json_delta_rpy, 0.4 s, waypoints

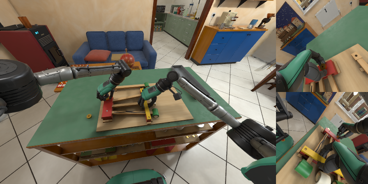R 454 -114 53, 0 5 -100, -1 100 5, 18, tips 15 31 124, 24 64 125, 6 64 125, -10 43 56, -22 42 51. L 533 109 71, 0 4 -100, 12 -99 -4, 19, tips 16 -31 124, 23 -65 125, 6 -65 125, -10 -43 56, -22 -42 51. Base. Head -8 37. Camera 146 -12 486, 70 -11 -71, -14 -99 2

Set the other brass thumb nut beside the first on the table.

{"right": {"position": {"x": -0.3, "y": 0.1, "z": -0.5}, "rotation": {"roll": 0.3, "pitch": -0.2, "yaw": -0.4}, "grip": 0.03, "thumb": {"thumb_x": 1.0, "thumb_y": 10.7, "thumb_z": -2.9}, "index": {"index_x": -2.0, "index_y": -6.8, "index_z": -2.1}, "middle": {"middle_x": -0.8, "middle_y": -5.1, "middle_z": -1.7}, "ring": {"ring_x": -0.1, "ring_y": 0.2, "ring_z": -0.2}, "little": {"little_x": 0.5, "little_y": -0.4, "little_z": 0.4}}, "left": {"position": {"x": -2.3, "y": -1.7, "z": 0.0}, "rotation": {"roll": 0.0, "pitch": 0.1, "yaw": 0.0}, "grip": 0.05, "thumb": {"thumb_x": 0.7, "thumb_y": -13.6, "thumb_z": -3.9}, "index": {"index_x": -1.0, "index_y": 7.2, "index_z": -2.0}, "middle": {"middle_x": 0.5, "middle_y": 5.2, "middle_z": -1.9}, "ring": {"ring_x": -0.4, "ring_y": 0.4, "ring_z": -0.1}, "little": {"little_x": 0.8, "little_y": 0.9, "little_z": 0.5}}, "base": {"forward": -0.2, "left": -0.3, "turn_left": 0.0}}
